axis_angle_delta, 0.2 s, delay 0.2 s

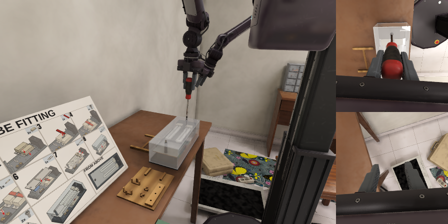R 345 -463 204, 40 -14 -91, -34 -94 0, 46. L 355 -136 258, 1 0 -100, -97 25 -1, 29. Base. Camera 216 727 454, 25 -90 -35, -96 -27 2

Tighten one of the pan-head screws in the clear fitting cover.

right position: 0.0 0.0 0.0
left position: 0.0 0.2 -0.3; rotation: 0.01 0.00 -1.00 47.7; gripper: 2.0
base: 0.0 0.0 0.0
